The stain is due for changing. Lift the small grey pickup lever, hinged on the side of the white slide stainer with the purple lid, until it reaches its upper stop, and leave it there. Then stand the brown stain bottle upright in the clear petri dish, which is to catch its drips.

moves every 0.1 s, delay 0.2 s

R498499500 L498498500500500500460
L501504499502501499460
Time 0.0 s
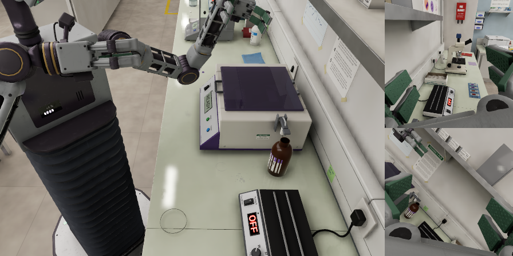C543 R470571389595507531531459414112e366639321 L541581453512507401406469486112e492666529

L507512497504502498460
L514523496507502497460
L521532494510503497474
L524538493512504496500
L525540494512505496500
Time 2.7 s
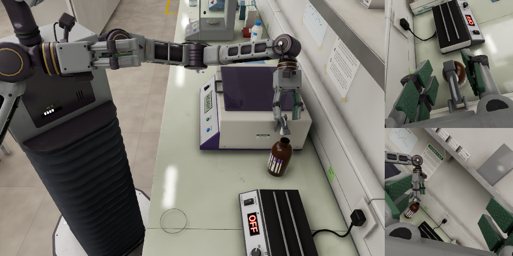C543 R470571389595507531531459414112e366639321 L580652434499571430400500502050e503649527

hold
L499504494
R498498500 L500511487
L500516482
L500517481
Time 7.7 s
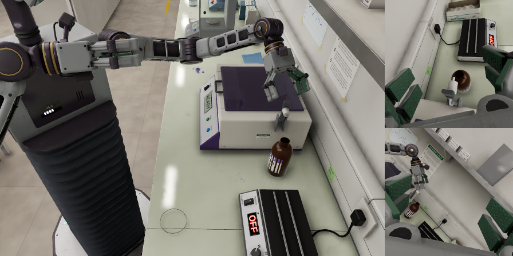C543 R470571389595507531531459414112e366639321 L579634437529563428407499462104e497648538

L493498497501481501500
L493498497501481501500
L493499497501481500500
L493499497501481500500
L493500496501481501500
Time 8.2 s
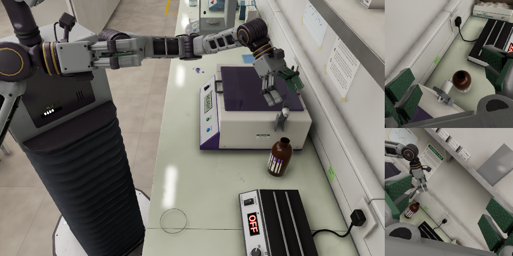C543 R470571389595508531531459414112e366639321 L576633435551565444427498432104e497645540

L494500497501483501500
L494501498501483500500e510499485
L494502497501483500500e511518475
L493503495500483500500e512522468
L493503495501482500500e512516469
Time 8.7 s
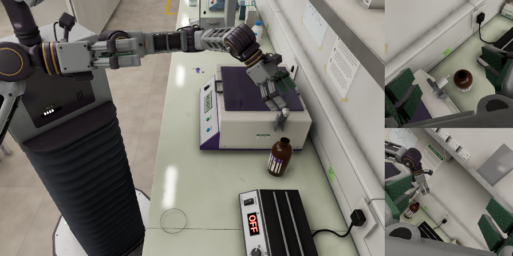C543 R470571389595507531531459414112e366639321 L574634433566567465454499411104e501637539

L493504495501481500500e512510469
L493506494501481500500e512504470
L493508494501480500500e512500471
L493509494501480500500e512497472
L494512493501481500500e511496472
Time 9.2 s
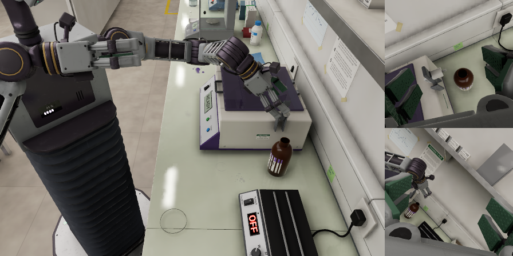C543 R470571389595507531531459414112e366639321 L571638431573567490487499401104e507643524

L495515492501481500500e510496470
R498498500 L495519491501481500500e508498471
L495526490501481499500e507498470
L497534488501481499500e506499469
L499542485501482498500e505499467
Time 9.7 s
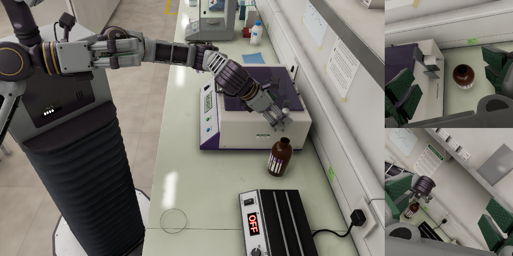C543 R470571389595507531531459414112e366639321 L569646426572568517523501403104e512641510

L499548484501483498500e504498466
L499549484501484498500e503497463
L499544486500485498500e501499465
L499532489500489499500e500499471
L499519494500494499500e500498481
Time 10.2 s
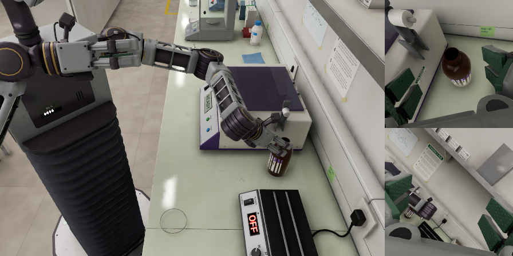C543 R470571389595508531531459414112e366639321 L570670419563565542554501416104e515640493

R497498501 L499507498
L498500500499500500500
hold
L498498500
L501501501
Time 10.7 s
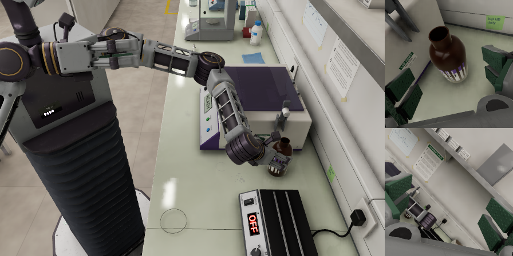C543 R470571389595507531531459414112e366639321 L570680415559564549564500423104e515639486

L505506504e501495498
L510512509e502491501
L515516513e503487502
L516518515e502490504
L516517515499500500500e501495504
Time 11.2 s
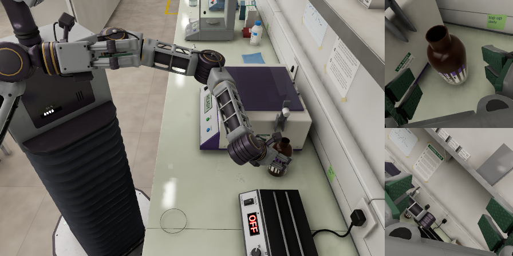C543 R470571388595507531531459414112e366638321 L573683417559564549564500423104e515637487

L513515513e500500502
L509510509
L506505506
hold
L499499501
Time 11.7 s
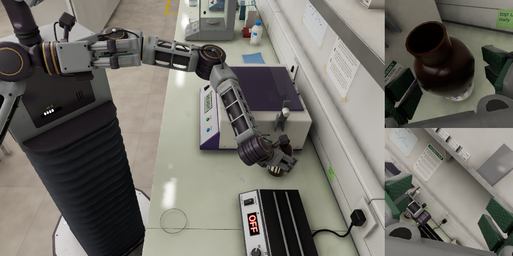C543 R470571389595507531531459414112e366638321 L581693424559564549564500423104e516634489

hold
hold
L498498500500500500460
L498498500500500500460
L499498500500500500460
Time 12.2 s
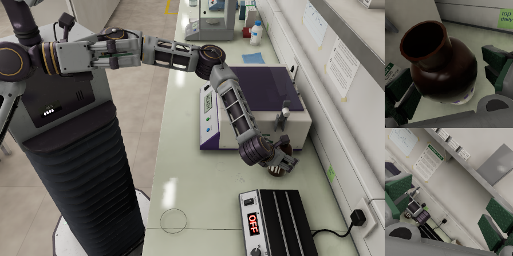C543 R470571389595507531531459414112e366639321 L582694425559564549564500423104e516635490

L499497500500500500460
L498497500500500500460
L498498500500500500490
L498494499500500500490
L498486498500500500490
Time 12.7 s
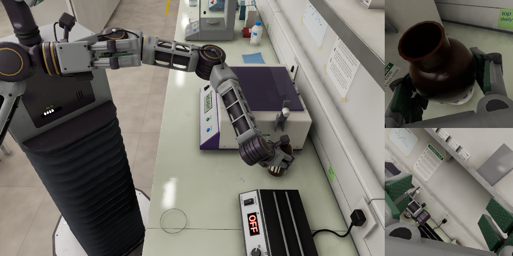C543 R470571389595508531531459414112e366639321 L582694424559565549564500423072e516635490

L494477495500501500500
L485470492500504500500
L471471489500508500500
L457481487500513500500
L448492487500516500500
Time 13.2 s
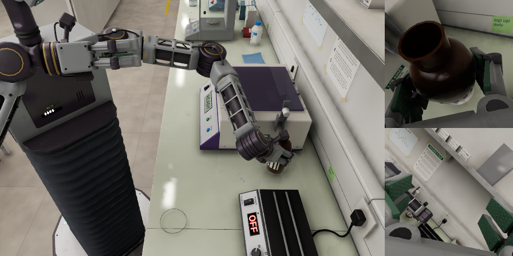C543 R471571389595508531531459414112e366639321 L578685422561565546560500420072e516632491

L446497487500516500500
L446498486500516500500
L446498485501516500500e500499499
L447498482501517500500e502491494
L447498479500517500500e502492488
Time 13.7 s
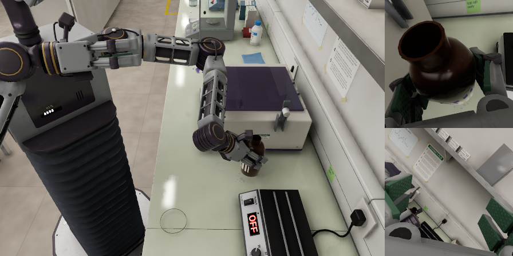C543 R470571389595507531531459414112e366639321 L551682415572565526534500406072e516631499

L448498476500517501500e502493484
L449497473500517501500e502490478
L452497471500517500500e502487474
L454498468500517500500e501486469
L456498465500517500500e499493467
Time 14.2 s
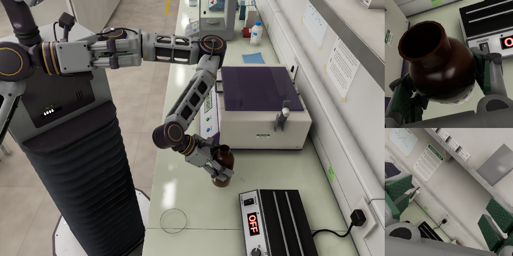C543 R470570389595507531531459414112e366638321 L524682402576565503503500400072e517627493

L457498463500517500500e497498466
L458498463500516500500e496501467
L458498463500516500500e495502468
L460500465499515501500e493503469
L464502468499513500500e492503470
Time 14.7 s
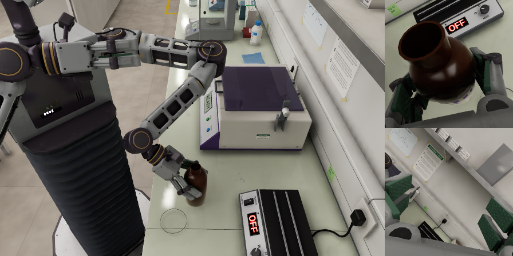C543 R470571388595507531531459414112e366638321 L502682383574564479473501404072e516624476

L471505474500511500500e492505475
L479507482500507500500e493506481
L488506491e496504489
L494502497
hold
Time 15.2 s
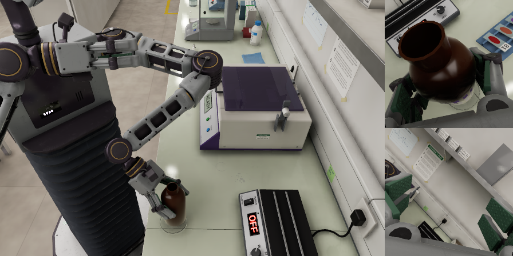C543 R470571388595507531531459414112e366638321 L487685368569564466455500411072e512626462

hold
L499498501500501500500
L499498501
hold
hold
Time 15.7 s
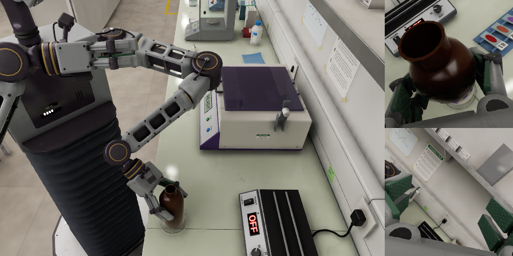C543 R470571388595507531531459414112e366639321 L486686368568565465454500411072e512626460

hold
L500498502
hold
L500498502
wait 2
L498501501
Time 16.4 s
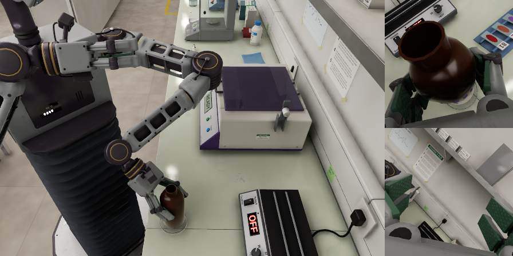C543 R470571388595507531531459414112e366639321 L486686368568565465454500411072e512626461

L498506502
L498510502
L498511501
L498509501
L498506501
